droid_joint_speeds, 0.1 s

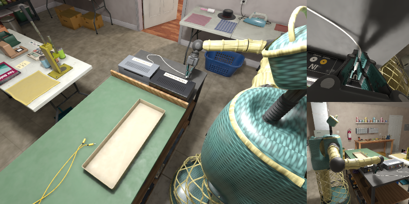R joints 128 89 44 113 -67 -75 102, 550 -485 57, -5 44 -90, -99 -11 0, 10. Torso joints 638. Base. Camera 192 474 919, 37 -51 -78, -80 -59 0

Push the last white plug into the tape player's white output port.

[0.01, -0.21, -0.03, 0.27, -0.65, -0.06, 0.58, 1.00, 0.000, 0.000, 0.000, 0.00]
